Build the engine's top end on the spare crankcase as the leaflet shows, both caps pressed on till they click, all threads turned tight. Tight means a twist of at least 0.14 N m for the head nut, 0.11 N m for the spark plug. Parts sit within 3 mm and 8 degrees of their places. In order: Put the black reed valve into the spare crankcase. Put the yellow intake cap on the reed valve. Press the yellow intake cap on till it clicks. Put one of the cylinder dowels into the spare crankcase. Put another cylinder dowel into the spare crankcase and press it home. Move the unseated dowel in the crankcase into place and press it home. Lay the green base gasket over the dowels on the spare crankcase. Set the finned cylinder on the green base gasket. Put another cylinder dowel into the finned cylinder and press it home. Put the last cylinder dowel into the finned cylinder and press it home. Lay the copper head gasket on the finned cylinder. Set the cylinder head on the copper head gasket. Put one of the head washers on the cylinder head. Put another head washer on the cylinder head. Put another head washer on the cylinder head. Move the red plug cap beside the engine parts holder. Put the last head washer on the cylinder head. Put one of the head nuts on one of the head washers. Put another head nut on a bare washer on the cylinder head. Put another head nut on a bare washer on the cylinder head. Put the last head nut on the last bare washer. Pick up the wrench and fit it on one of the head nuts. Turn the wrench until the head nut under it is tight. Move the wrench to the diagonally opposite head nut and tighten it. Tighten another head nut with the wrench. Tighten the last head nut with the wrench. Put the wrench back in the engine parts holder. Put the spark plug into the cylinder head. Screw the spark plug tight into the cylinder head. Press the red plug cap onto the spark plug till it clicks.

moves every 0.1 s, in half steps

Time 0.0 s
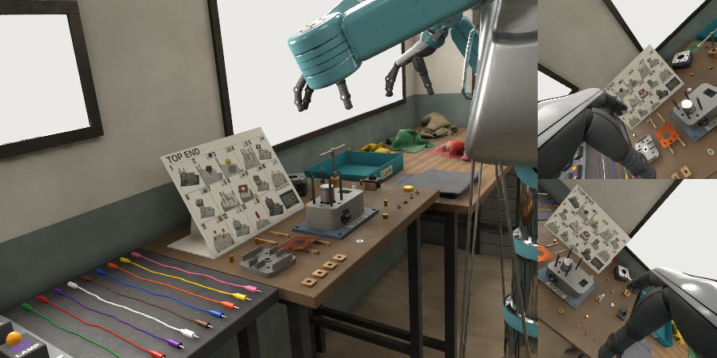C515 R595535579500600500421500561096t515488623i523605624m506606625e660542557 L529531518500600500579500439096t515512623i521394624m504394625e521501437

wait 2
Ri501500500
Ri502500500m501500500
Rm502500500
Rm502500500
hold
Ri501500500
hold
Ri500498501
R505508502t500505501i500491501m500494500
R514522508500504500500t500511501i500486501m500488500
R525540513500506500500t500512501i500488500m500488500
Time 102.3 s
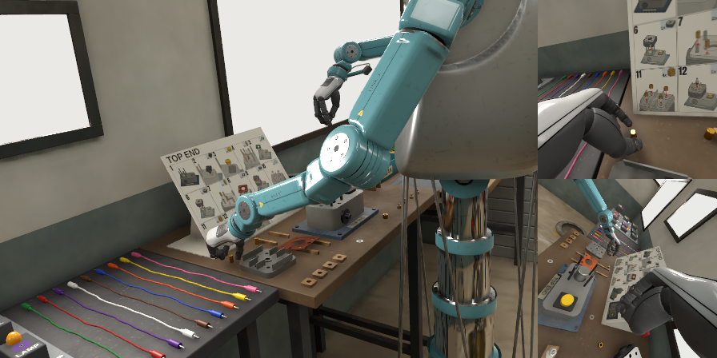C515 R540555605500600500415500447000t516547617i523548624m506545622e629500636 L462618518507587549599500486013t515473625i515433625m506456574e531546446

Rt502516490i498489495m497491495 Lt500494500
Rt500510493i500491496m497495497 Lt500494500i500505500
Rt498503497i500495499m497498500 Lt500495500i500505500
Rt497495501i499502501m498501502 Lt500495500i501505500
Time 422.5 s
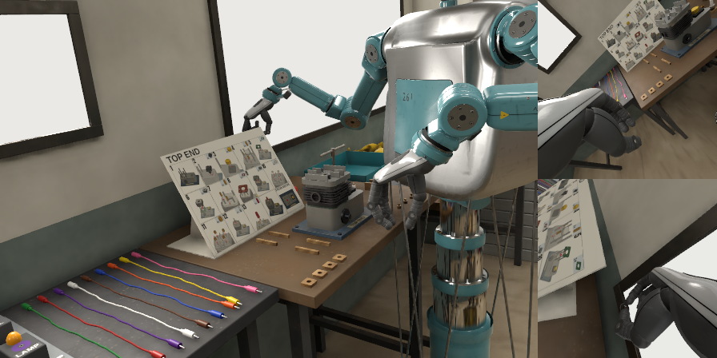C515 R484566648500600500401500488004t518533607i518560608m507545565e569556646 L549575442500600500583500445018t515470624i521437626m504437626e637526409

R501394494
R503410477
R507432455
R511460431e479494497
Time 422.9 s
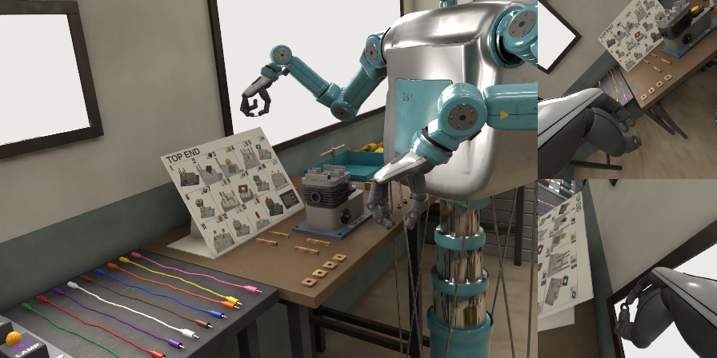C515 R485549642499600500401500488004t518533607i518560608m507545565e563548651 L549575442500600500583500445018t515470624i521437626m504437626e637526409

R514482408e485502494
R517494396e498490505
R519500393e493482510
R517500392
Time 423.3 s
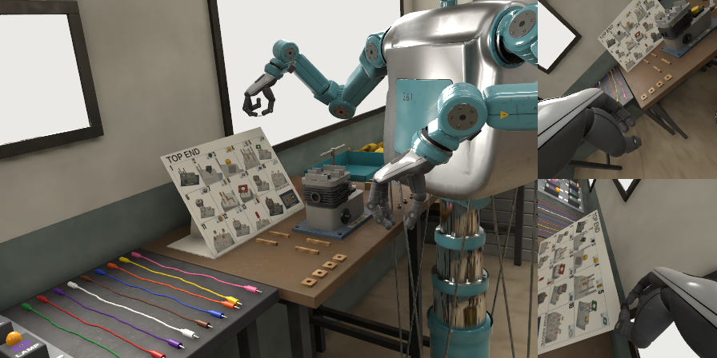C515 R488548623500600501401500488004t518533607i518560608m507545565e560546651 L549575442500600500583500445018t515470624i521437626m504437626e637526409

R516500389e471468511
R516498389e462448516
R518500390
R518500390
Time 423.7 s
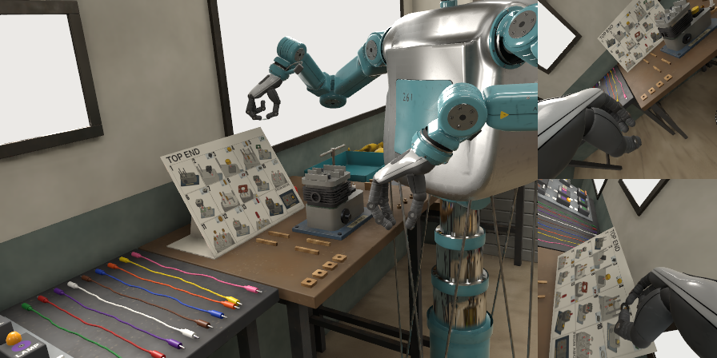C515 R492548600500600501401500488004t518533607i518560608m507545565e552537654 L549575442500600500583500445018t515470624i521437626m504437626e637526409

R516500394e426472469
R516500395e419496445
R515500391e415504425
R516500389e415500414
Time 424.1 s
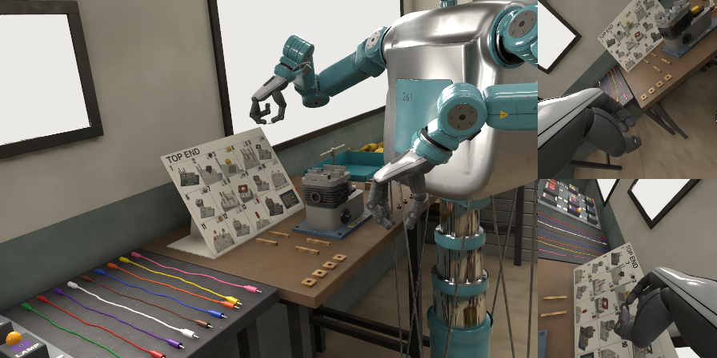C515 R496548575499600501401500488004t518533607i518560608m507545565e535534643 L549575442500600500583500445018t515470624i521437626m504437626e637526409

R519498388e419494407
R518498390e426484401
R518498390e434478401
R518502394e445470408
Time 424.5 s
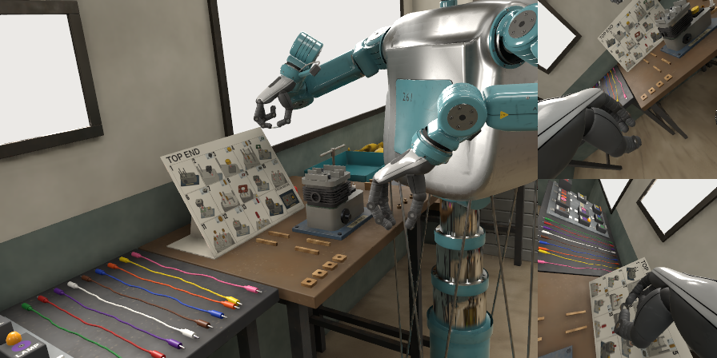C515 R499548551500600500401500488004t518533607i518560608m507545565e519531623 L549575442500600500583500445018t515470624i521437626m504437626e637526409

R519508399e455468408
R515524412e470476425
R512548433e484486451
R506572461e497496483
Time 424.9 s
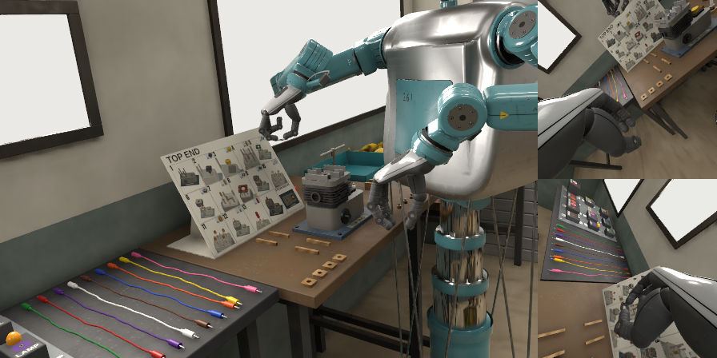C515 R502555535500600501401500488004t518533607i518560608m507545565e512526607 L549575442500600500583500445018t515470624i521437626m504437626e637526409

R503594484e507516505
R502606496e515536515
R500610500
R500606500
